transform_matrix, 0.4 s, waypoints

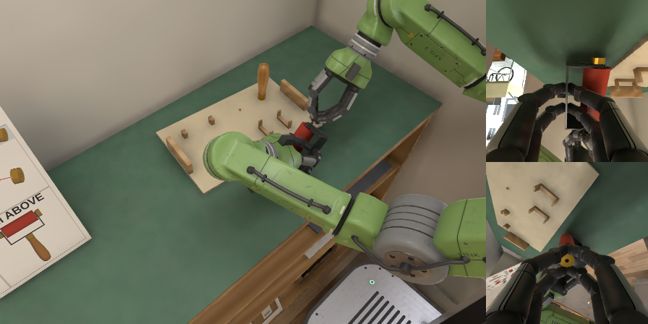R 430 38 123, 6 57 -82, -82 -44 -36, 0, tips 19 -3 146, 18 6 146, -18 4 146, -18 -5 145. L 394 100 63, -9 -80 -59, 99 -12 1, 0, tips 18 5 146, 18 -7 145, -18 -7 146, -18 6 146. Base. Camera 118 552 712, 44 -41 -80, -67 -74 1
right matrix: 0.563 -0.824 0.061 0.430 -0.700 -0.436 0.566 0.038 -0.440 -0.361 -0.822 0.123; gripper: 0.000; thumb: 0.019 -0.003 0.146; index: 0.018 0.006 0.146; middle: -0.018 0.004 0.146; ring: -0.018 -0.005 0.145
left matrix: 0.077 0.993 -0.088 0.394 0.584 -0.117 -0.803 0.100 -0.808 0.010 -0.589 0.063; gripper: 0.000; thumb: 0.018 0.005 0.146; index: 0.018 -0.007 0.145; middle: -0.018 -0.007 0.146; ring: -0.018 0.006 0.146
base: 0.000 0.000 0.000

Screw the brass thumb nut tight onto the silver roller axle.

right matrix: 0.563 -0.824 0.064 0.430 -0.700 -0.434 0.568 0.039 -0.440 -0.364 -0.821 0.122; thumb: 0.019 0.021 0.131; index: 0.018 -0.029 0.123; middle: -0.018 -0.029 0.123; ring: -0.018 0.027 0.124
left matrix: 0.073 0.993 -0.091 0.394 0.566 -0.117 -0.816 0.102 -0.821 0.007 -0.571 0.062; thumb: 0.018 -0.019 0.131; index: 0.018 0.026 0.123; middle: -0.018 0.028 0.122; ring: -0.018 -0.029 0.123
